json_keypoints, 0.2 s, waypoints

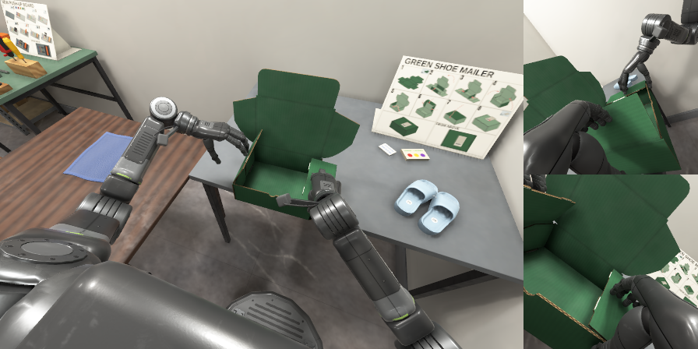R 440 8 90, 25 8 -97, 96 11 26, 84, tips 15 1 125, 21 99 125, 4 101 124, -13 91 121, -27 92 108. L 459 280 141, 3 -42 -91, -33 85 -41, 84, tips 15 3 125, 21 -95 126, 4 -97 125, -12 -97 122, -27 -95 107. Base. Head 20 51. Camera 69 29 625, 57 22 -79, 35 -94 -1
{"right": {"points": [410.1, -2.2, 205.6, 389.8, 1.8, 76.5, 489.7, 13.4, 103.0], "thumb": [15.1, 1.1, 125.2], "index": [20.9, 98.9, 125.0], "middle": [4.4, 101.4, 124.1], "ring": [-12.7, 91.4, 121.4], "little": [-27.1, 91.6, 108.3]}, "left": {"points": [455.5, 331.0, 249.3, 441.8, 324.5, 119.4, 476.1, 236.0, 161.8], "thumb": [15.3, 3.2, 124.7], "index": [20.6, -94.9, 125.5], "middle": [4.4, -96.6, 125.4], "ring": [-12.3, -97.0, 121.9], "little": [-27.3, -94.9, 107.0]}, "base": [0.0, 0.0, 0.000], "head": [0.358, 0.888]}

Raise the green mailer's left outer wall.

{"right": {"points": [413.5, -1.7, 193.5, 394.5, 1.6, 66.9, 481.3, 12.0, 85.7], "thumb": [15.2, 9.2, 126.0], "index": [20.9, 89.9, 126.8], "middle": [4.4, 91.8, 125.9], "ring": [-12.7, 91.2, 121.4], "little": [-27.2, 93.2, 107.4]}, "left": {"points": [468.4, 321.8, 233.0, 453.4, 310.7, 103.2, 466.1, 218.2, 152.7], "thumb": [15.1, 3.2, 124.7], "index": [21.6, -97.8, 125.6], "middle": [4.4, -97.2, 125.3], "ring": [-12.3, -97.2, 121.9], "little": [-27.9, -96.9, 105.9]}, "head": [0.360, 0.886]}
